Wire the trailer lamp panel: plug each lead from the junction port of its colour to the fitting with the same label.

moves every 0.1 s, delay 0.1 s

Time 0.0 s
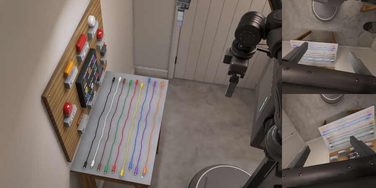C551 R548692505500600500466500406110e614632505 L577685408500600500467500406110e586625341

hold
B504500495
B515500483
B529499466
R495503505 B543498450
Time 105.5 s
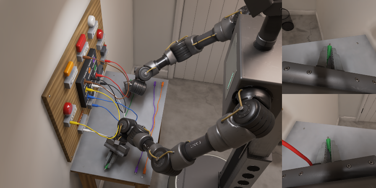C551 R493831537481565574597500524011e560767536 L465831404454564439419498558011e530769377

R540487494499480503500 L533492507505517506500
R536482499498480503500 L532489517505519505500
R529474505497481504500 L531484529506520505500
R520465512496483505500 L529478541506520503500
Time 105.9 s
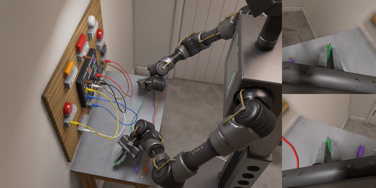C551 R507825534461565565588505547011e576770551 L477827407438564455434488574011e529764362

R514459517496484506500 L528474549505519503500e476477514
R507456520496486506500 L526471554504518502500e477479524
R503454521496488505500 L523469556504518502500
R499454521495489505500 L520469556503517501500
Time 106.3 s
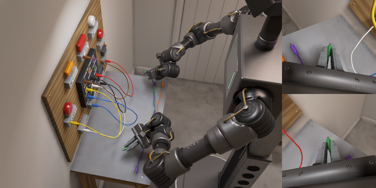C551 R513811540444565552575514564011e587763569 L488818423426563477455480587011e520756365

R498456520495490505500 L518470555502516501500
R498462516495491505500 L514473549502513501500
R497470512495492504500e530500510 L510477541501511501500
R497473509495493504500e532517494 L507479537500510501500
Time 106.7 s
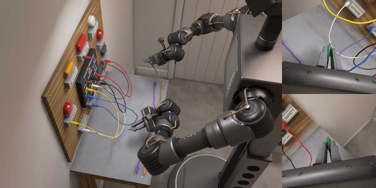C551 R513795547434564539565523572011e598757580 L495807444422563494474477594011e516752376

R496474509496493504500e529532478 L505479537500510500500
R497474509495492504500e516522482 L503476539499510500500
R498475509494492504500e506502500 L502475541498510500500
R496475508492490505500 L499471547497511501500
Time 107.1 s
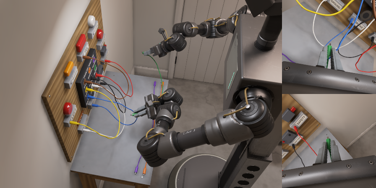C551 R512785550427563528556531577011e608765575 L498798458422563504487477596011e516752383

R495478506491489505500 L495468551496512501500
R494480503490487505500 L490466553494512501500
R493482498489487506500 L486465551493511501500
R491485493489486506500 L481465548492510501500
